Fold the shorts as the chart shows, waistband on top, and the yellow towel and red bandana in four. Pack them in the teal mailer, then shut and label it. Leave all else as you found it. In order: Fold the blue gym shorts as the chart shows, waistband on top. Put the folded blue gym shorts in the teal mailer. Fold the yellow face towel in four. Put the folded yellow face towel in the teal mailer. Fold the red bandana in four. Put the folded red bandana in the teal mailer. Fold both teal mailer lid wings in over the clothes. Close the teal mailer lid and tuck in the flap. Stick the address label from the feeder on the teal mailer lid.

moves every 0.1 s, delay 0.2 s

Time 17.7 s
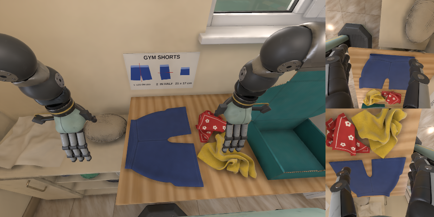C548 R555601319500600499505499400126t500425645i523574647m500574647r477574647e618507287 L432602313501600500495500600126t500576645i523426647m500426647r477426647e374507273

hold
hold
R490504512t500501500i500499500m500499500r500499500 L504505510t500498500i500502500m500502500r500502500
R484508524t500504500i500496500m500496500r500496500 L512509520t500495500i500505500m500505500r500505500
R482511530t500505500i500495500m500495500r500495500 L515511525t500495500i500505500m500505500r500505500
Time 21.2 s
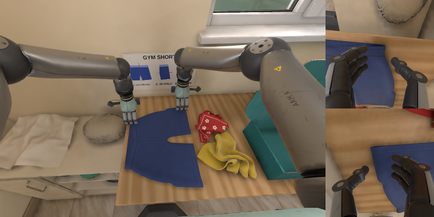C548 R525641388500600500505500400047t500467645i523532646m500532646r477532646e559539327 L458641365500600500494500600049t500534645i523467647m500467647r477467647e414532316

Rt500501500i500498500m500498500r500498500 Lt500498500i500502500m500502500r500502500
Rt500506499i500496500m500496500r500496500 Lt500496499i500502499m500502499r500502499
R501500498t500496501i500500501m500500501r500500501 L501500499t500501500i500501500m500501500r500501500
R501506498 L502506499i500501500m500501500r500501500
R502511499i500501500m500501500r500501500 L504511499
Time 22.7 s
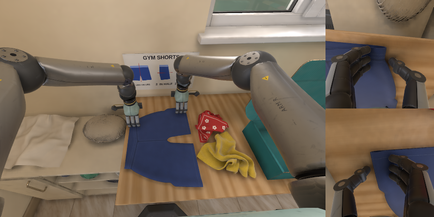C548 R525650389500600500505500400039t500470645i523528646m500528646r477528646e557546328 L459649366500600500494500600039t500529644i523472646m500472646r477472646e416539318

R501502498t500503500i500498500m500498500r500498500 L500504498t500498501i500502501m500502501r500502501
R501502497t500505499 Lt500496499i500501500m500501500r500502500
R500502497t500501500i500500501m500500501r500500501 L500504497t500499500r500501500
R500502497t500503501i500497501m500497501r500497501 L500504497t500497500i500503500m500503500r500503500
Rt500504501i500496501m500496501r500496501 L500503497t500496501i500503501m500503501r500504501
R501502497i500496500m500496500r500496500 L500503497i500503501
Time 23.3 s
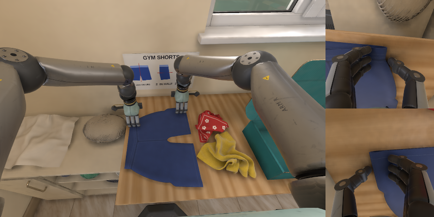C548 R525649389500600500505500400035t500473644i523526646m500526646r477526646e557546328 L459649366500600499494501600035t500527644i523474646m500474646r477474646e416539318

R501502497t500505500i500495500m500495500r500495500 L500503498t500496500i500503501m500503501r500504500
Rt500506500i500495500m500495500r500495500 L500503498t500495500i500504501m500503501r500505500
R500502498t500506500i500495500m500495500r500495500 L500503498t500494500m500504501r500505500
R500502497t500506500i500495500m500495500r500495500 L500503498i500504500m500504500r500505500
Rt500506500i500495500m500495500r500495500 L500503497t500495500i500505500m500504500r500505500
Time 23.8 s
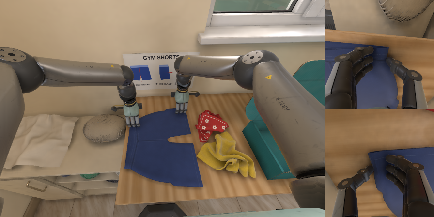C548 R525649388500600500505500400025t500478645i523520646m500520646r477520646e558546328 L459649365500600499494501600027t500523645i523478646m500478646r477479647e415539318

R501502498t500506499i500496500m500496500r500495500 Lt500495500i500505500m500504500r500505500
R501502498i500496500m500496500r500495500 L499503498t500494500m500504501r500505500
R501502497t500505500i500496500m500495500r500495500 L499503498t500494500i500504501m500503501r500505500
Rt500505500i500496500r500495500 L499503498t500494500i500504501m500504501r500505500
R501502498i500496500m500496500r500495500 Lt500494499i500504500m500505500r500506499
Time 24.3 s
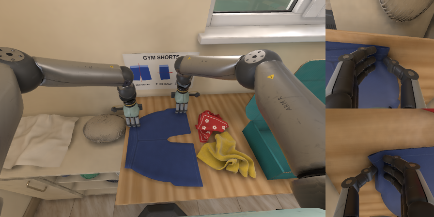C548 R525649387500600500506500400011t500485645i523514646m500515646r477514646e559545328 L460649364500600500494500600014t500516645i523484646m500484646r477485647e414539318

Rt500505500i500496500m500495500r500495500 L499503499t500494500i500505500m500505500r500506500
Rt500505500i500496500r500495500 Lt500494500i500505500m500505500r500506500
Rt500505500i500496500m500495500r500495500 Lt500494500i500505500m500505500r500505500
Rt500506500i500495501m500494500r500494500 Lt500493499i500505500m500505500r500506499
Rt500501499i500495500m500499499r500494499 Lt500498499i500505500m500501499r500507499
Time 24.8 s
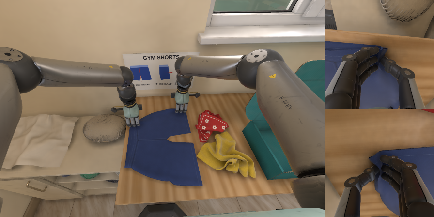C548 R525649386500600500505500400003t500490645i523509646m500511647r477509647e560545328 L460649363500600500494500600004t500510646i523490647m500488647r477491647e414539318

R501503499500500500500i500495500r500493499 Li500506499m500501499
Rt500506497i500497498m500495498r500496498 Li500507499r500506499
Rt500517493i500493497m500490497r500492497 Lt500487494i500506497m500507498r500505497
Rt500525486i500489494m500485494r500488493 Lt500477488i500510495m500512496r500510495
Rt500529483i500488494m500482493r500486493 Lt500470482i500514492m500516493r500513492
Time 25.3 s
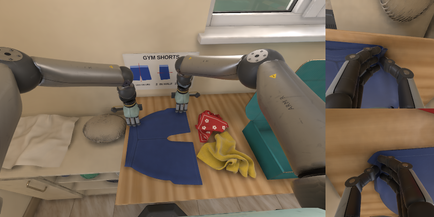C548 R525649386500600500506500400002t500490646i523504647m500510647r477505647e560545328 L460649363500600500494500600002t500509646i523493647m500489647r477496647e414539318

Li500512494
R501501499 L499503498t500473483r500509495
R501497499i500498499m500480492 L499500498r500505498
R501492499t500525484 L499496498
R501487498 L499493497
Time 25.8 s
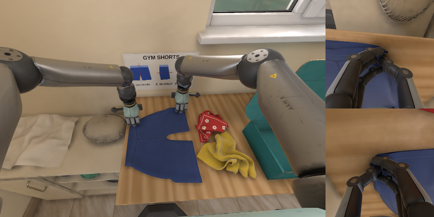C548 R525649386500600500506500400000t500495645i523492641m500513648r477500645e560545328 L460649363500600500494500600000t500506645i523498644m500488646r477505642e414539317

R501483497 L499491496i500506497m500518493
R501479495 L499488496
R502476493 L499486495
R503473490 L500485494
R502470487 L500484492
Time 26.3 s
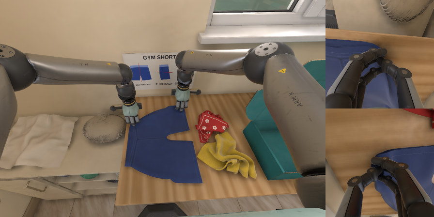C548 R525642385500600500506500400000t500497644i523492640m500514648r477499644e563540326 L460645362500600500494500600000t500503644i523506641m500486647r477507642e412536316

R503470483 L500483489
R502470479 L500483488i500501500
R503471475 L500484486
R503474473 L500486484m500520493
R503476471e517484491 L501487483
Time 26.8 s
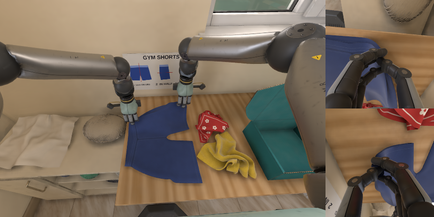C548 R526627377500600500506500400000t500497644i523492640m500514648r477499644e572529324 L460637358500600500494500600000t500502644i523506641m500485647r477507642e409531314

R503479468e517484490 L501488481e495491495
R503481465e517484489 L501490480e495491495
R503483464e514481488 L501492479
R503487464e514485489 L501493479
R503491464e513491491 L501495479
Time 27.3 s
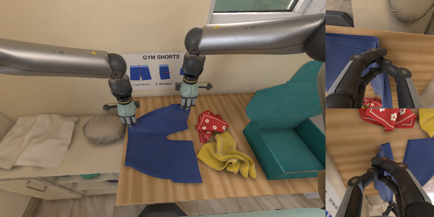C548 R526615361500600501506501400000t500497644i523492640m500514648r477499644e582520318 L460630349500600500494500600000t500502644i523506641m500485647r477507642e404525310

R503493463 L501497479
R503495466 L501497481
R503497479 L501498488
R502499491
hold
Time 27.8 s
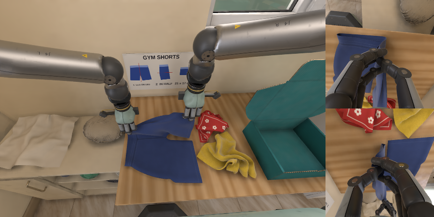C548 R527611343500600501506501400000t500497644i523492640m500514648r477498644e591514312 L461627338500600500494500600000t500502644i523506641m500485647r477507642e400524308

hold
L499500499
hold
hold
hold
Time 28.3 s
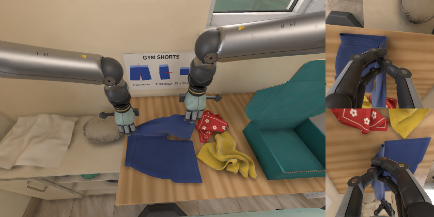C548 R528611341500600500506500400000t500497644i523492640m500514648r477498644e591514312 L461627337500600500494500600000t500502644i523506641m500485647r477507642e400524308

hold
hold
hold
R501505487 L500501493
R502510476 L500503487
R502512472 L500504485
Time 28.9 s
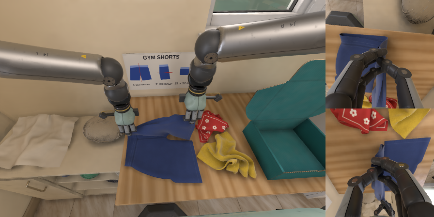C548 R528611340500600500505500400000t500497644i523492640m500514648r477498644e591514312 L461627337500600500494500600000t500502644i523506641m500485647r477507642e400524308

R502513473 L501505486
R502514473e502506501 L501506486
R502514474e502505501 L500506486
R501514474e502507502 L500506486
R501515474e501508503 L501506486
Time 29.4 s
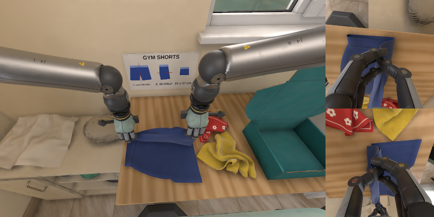C548 R529618326500600500505500400000t500498643i523492640m500515649r477496643e595518312 L461630329500600500494500600000t500502644i523506641m500485647r477506642e398525308

R502516475 L501507486
R502516475 L500508486
R502517474 L500508487
R502518474 L500509486
R502517475 L500510486
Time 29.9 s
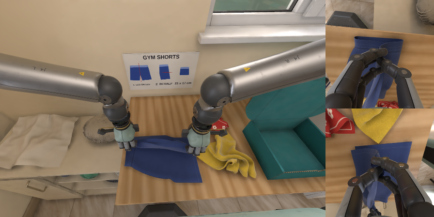C548 R529627313500600500506500400000t500498643i523492640m500515649r477496643e595522314 L462634322500600500494500600000t500502644i523506641m500485647r477506642e398528308

R503517476 L500510486
R503517479 L500509488
R502516481 L500509489
R501514483 L499508491e502504502
R502513485 L499508491e502503502
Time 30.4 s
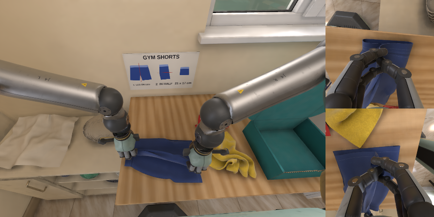C548 R530637300500600500506500400000t500498643i523492640m500515649r477495643e592530318 L462640315500600500495500600000t500502644i523506641m500485648r477505643e398531309

R502513487 L499508492
R501512489e505530503 L500508492m500521492
R502511490e508536501 L500508493t500480487
R502510492e506526500 L500507495t500482488
R501506494e501511501 L499504497
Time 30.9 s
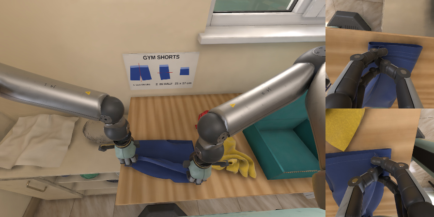C548 R530645294500600500506500400000t500498643i523492640m500515649r477495642e590540321 L463645311500600500495500600000t500497641i523507641m500483649r477505643e399534311

R501501497 Lm500524490r500505497
hold
hold
hold
Lt500487491
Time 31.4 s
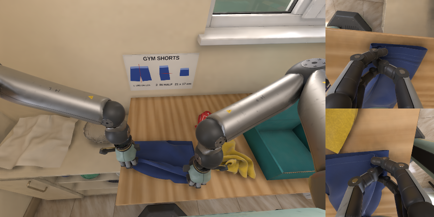C548 R530648292500600500506500400000t500498643i523492640m500515649r477495642e590548321 L462648310500600500495500600000t500493639i523507641m500482649r477505643e400537311

hold
R501500498t500517489i500502501m500480492r500498499 L499499499t500492494i500498500m500522491r500502498
R501500497499500500500t500508496i500507504m500484495r500503502 L499499498t500501500i500494503m500519494r500497501
R502499497498500500500t500494501i500515506m500492498r500512504 L499499497t500514505i500487505m500511496r500489503
R502499497498500499500t500493502i500512505m500491498r500510504 L499499497t500515506i500489506m500513497r500491504
R501499497498500499500t500492501i500511503m500493497r500512503 L500499497t500517506i500486505m500510496r500489503
R500499497498500500500t500495501i500504501m500493497r500506501 L500499497t500513505i500493503m500508498r500492503
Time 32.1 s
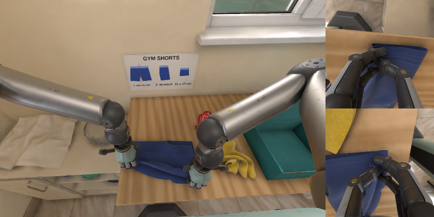C548 R531648291500600498506498400000t500495644i523501645m500513649r477501645e591548321 L462648309500600500495500600000t500499641i523500643m500486649r477499644e400537311

R500499497498500500500t500494500i500505500m500497497r500505500 L500500497t500512503i500493501m500503498r500491502
R500499497498500500500t500496500i500502500m500498498r500501500 L501500496t500503500i500497500m500503498r500499500
R500499497498500500500t500494500i500505500m500503499r500503500 L501499496t500502499i500494500m500497499r500498499
R500499497498500500500t500497500i500502500r500501500 L501499496t500497499i500497500m500497500r500502499
R500499497498500500500t500497500i500505500m500507501r500504500 L500499496t500501499i500496500m500493501r500497500
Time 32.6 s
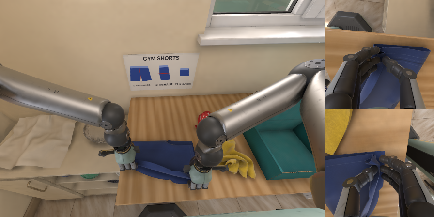C548 R531648290500600495506495400002t500487645i523509646m500507645r477510647e591548320 L462648308500600500494500600002t500514646i523490647m500494645r477489647e400537311

R500499497t500496500i500507500m500509501r500507500 L500500496t500505500i500495500m500491501r500494500
R500499497499500500500t500493500i500510501m500511501r500510500 Lt500509500i500493500m500489501r500491500
Rt500491500i500511501m500511501r500511500 Lt500511500i500490500m500488501r500489500
Ri500508500 L500499499t500509500r500491500
hold
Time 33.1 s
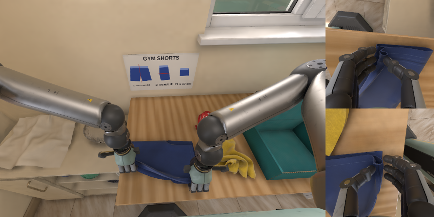C548 R531648289500600492506492401020t500480645i523518647m500518646r477518647e592548320 L462648307500600500494500600017t500518645i523483647m500483646r477483647e400537312

Rm500502500
hold
hold
R500499493499500500500t500499500i500501500m500501500r500501500 L500500492t500501500i500499500m500499500r500499500
R501499487497500500500 L501500485
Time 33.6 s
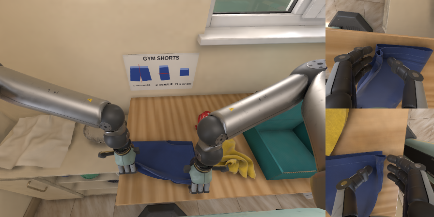C548 R531648289500600492506492401032t500475645i523524646m500524647r477524647e592548320 L462648307500600500494500600032t500525645i523476647m500476647r477476647e400537311

R501500486496500499500t500498500i500502500m500502500r500502500 L501500482t500502500i500498500m500498500r500498500
R500500488497500499500i500501500m500501500r500501500 L501500484t500501500i500499500r500499500
R500499491497500500500t500498500i500502500m500502500r500502500 L500500486t500502500i500498500m500498500r500498500
R500498493496500500500i500501500m500501500r500501500 L500499489t500501500i500499500r500499500
R501498494496500500500t500498500i500502500m500502500r500502500 L500499491t500503500i500498500m500498500r500498500
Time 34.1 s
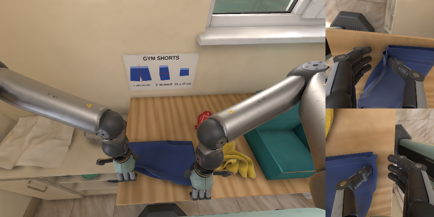C548 R531648283501599486506486401035t500473645i523526646m500526647r477525647e591549320 L463648300500600500494500600035t500527645i523475647m500475647r477474647e401538312

R501498496497500500500r500502500 L499499494
R501496499498500500500 L498496497
R501493501498500500500 L498492498t500501499
R503489503498500500500 L497486499
R505486505497500500500 L496480499e492482493
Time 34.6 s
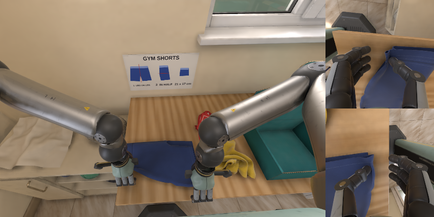C548 R532646281501598480506480402039t500471645i523528647m500527647r477528647e593549319 L462647297500600500494500600040t500530645i523473647m500473647r477472647e401538312

R507483507 L495476498t500499500e492478491
R507482508498500499500 L495475498
R504489504 L497484499
R501496501
hold
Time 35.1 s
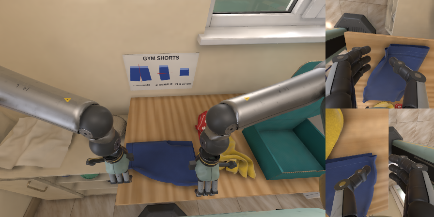C548 R535638285501597476505476403039t500471645i523528647m500528647r477528647e599542316 L460635296500600501494499600040t500530645i523473647m500472647r477472647e397529308

hold
hold
hold
R505492506501500500500 L496498504497493497500t500502500i500498500m500498499r500498500
R510484514502500500500e514483489 L492496509494486494500
R511481516503500500500e515476487 L490495511494484492500t500503500i500497500m500497500r500497500
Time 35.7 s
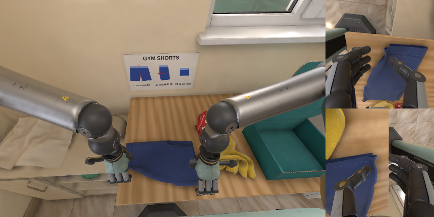C548 R535638285502597476505476403039t500471645i523528647m500528647r477528647e600542316 L460635296500600500494500600039t500529645i523473647m500472647r477472647e396528308

R511482515503500500500e513474486 L491496510494484492500t500501500i500499500m500499500r500499500
R512483515503500500500e514480486 L492497510494483493500t500504500i500497500m500497500r500497500
R514484515503500500500e515487485 L493498510493483493500t500502500i500498500m500498500r500499500
R514486516503500500500e514490486 L493498510493484493500t500504500i500496500m500496500r500496500
R514487515502500500500e511490486 L493498509494484493500t500501500i500499500m500499500r500499500
